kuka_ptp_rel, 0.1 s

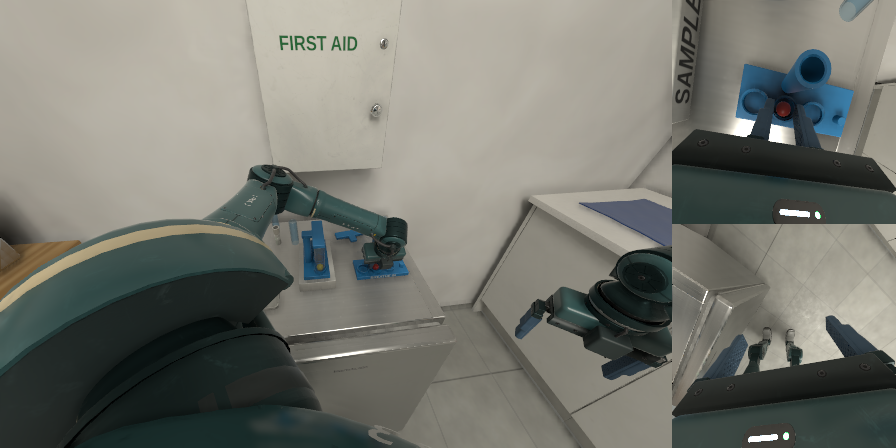R joints 66 11 -60 82 58 -106 40, 512 -32 1005, 8 2 -100, 30 -95 1, 110. L joints 80 56 -105 94 -123 72 -72, 503 381 892, 22 34 -91, 85 -52 1, 28. Torso joints 465. Base. Head 51 36. Camera 85 68 1410, 51 63 -58, 78 -63 0

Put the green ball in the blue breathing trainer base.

R: PTP_REL {A1 -0.01, A2 0.03, A3 0.01, A4 0.09, A5 0.01, A6 -0.03, A7 0.04}
L: PTP_REL {A1 1.20, A2 0.92, A3 0.61, A4 1.38, A5 0.96, A6 1.44, A7 -0.66}
